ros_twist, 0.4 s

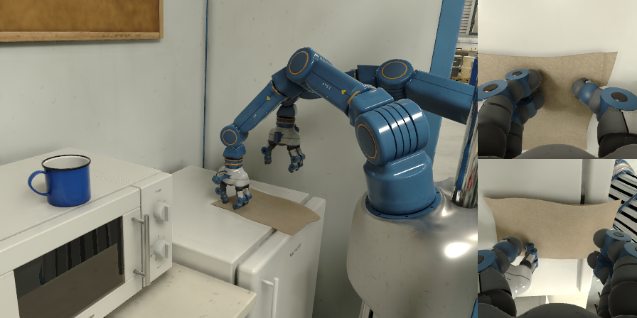R 503 215 1000, -4 4 -100, -80 -60 1, 75, tips 0 -50 116, 15 47 118, -16 48 118. L 513 370 874, 1 -2 -100, 80 60 0, 31, tips 0 27 116, 15 -26 117, -15 -26 117. Camera -715 722 1426, 91 -27 -31, -27 -96 5

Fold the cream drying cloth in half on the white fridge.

right_twist: {linear: {x: 0.000, y: 0.000, z: 0.000}, angular: {x: 0.00, y: 0.00, z: 0.00}}
right_gripper: {position: 0.075}
right_thumb: {thumb_x: 0.000, thumb_y: 0.000, thumb_z: 0.000}
right_index: {index_x: 0.000, index_y: 0.000, index_z: 0.000}
right_middle: {middle_x: 0.000, middle_y: 0.000, middle_z: 0.000}
left_twist: {linear: {x: 0.011, y: 0.007, z: 0.000}, angular: {x: 0.00, y: 0.00, z: 0.00}}
left_gripper: {position: 0.018}
left_thumb: {thumb_x: 0.000, thumb_y: -0.010, thumb_z: 0.000}
left_index: {index_x: 0.000, index_y: 0.011, index_z: 0.000}
left_middle: {middle_x: 0.000, middle_y: 0.014, middle_z: 0.000}
